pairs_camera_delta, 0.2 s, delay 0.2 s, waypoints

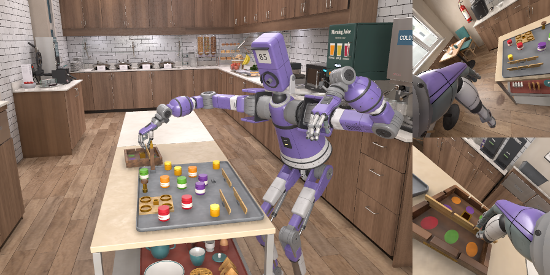R -334 52 1971, -3 97 25, -95 5 -30, 0, tips 14 40 124, 23 55 125, 6 54 126, -10 43 56. L 406 -14 1271, 2 96 27, 75 -19 63, 96, tips 15 12 123, 21 -106 124, 4 -106 125, -13 -107 122. Base. Camera 632, -2 -96 -27

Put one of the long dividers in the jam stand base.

R: position x=+0 y=+2 z=+0 rotation rx=-0.1 ry=+0.0 rz=+0.0 thumb thumb_x=+0 thumb_y=+15 thumb_z=-6 index index_x=-1 index_y=-7 index_z=-2 middle middle_x=+0 middle_y=-7 middle_z=-3 ring ring_x=+0 ring_y=+0 ring_z=+0 | L: position x=+0 y=+0 z=+0 | base forward=+0 left=+0 turn_left=+0.0
